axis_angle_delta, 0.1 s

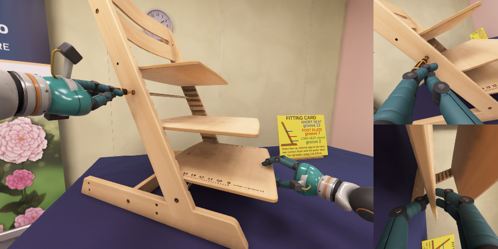R 685 -325 151, 89 45 2, -1 -2 100, 3, tips 0 -16 145, 12 5 145, -12 5 145. L 578 131 375, 91 -42 1, -36 -80 -47, 0, tips 0 -20 144, 12 -4 150, -12 -35 157. Base. Head -4 8. Camera 200 -7 361, 99 -7 -13, -7 -100 0

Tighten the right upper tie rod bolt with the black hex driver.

right position: 0.1 0.0 0.0; rotation: -0.20 0.89 -0.40 0.1; gripper: 0.0; thumb: 0.0 3.0 -1.7; index: 0.0 -2.3 -1.3; middle: 0.0 -2.3 -1.3
left position: 0.6 0.4 0.3; rotation: 0.77 -0.61 -0.17 8.6; thumb: 0.0 -3.7 -3.6; index: 0.0 -1.2 0.2; middle: 0.0 6.2 -1.9
base: 0.0 0.0 0.0
